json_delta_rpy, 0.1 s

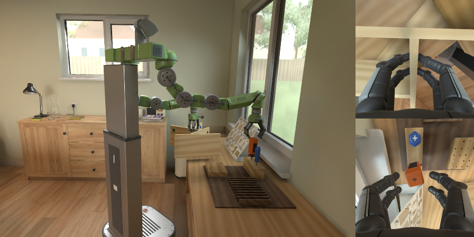R 539 -566 980, 0 1 -100, -72 70 1, 62, tips 19 -39 146, 18 39 147, -18 39 147, -18 -39 147. L 497 -76 924, 0 -1 -100, -98 -18 0, 8, tips 18 10 146, 18 -14 146, -18 -14 146, -18 10 146. Base. Camera -745 -1134 1362, 69 69 -20, 71 -70 1

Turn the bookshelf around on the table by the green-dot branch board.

{"left": {"position": {"x": 0.6, "y": 0.6, "z": 0.0}, "rotation": {"roll": -0.1, "pitch": 0.3, "yaw": 3.9}, "grip": 0.00}}
